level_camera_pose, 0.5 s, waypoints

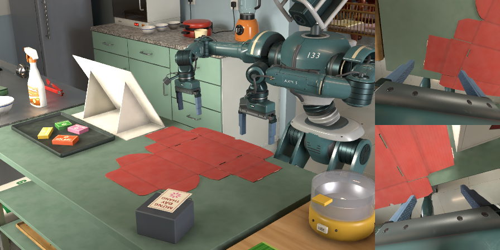R -14 699 2012, 6 100 -5, -60 8 79, 110. L 202 648 1586, 0 100 0, -67 0 74, 110. Base. Camera 777, -1 36 93, 100 3 0
R496675753506600495440508579110 L551662646500600500433500574110 B500500500

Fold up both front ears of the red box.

R496675750501600500434500575110
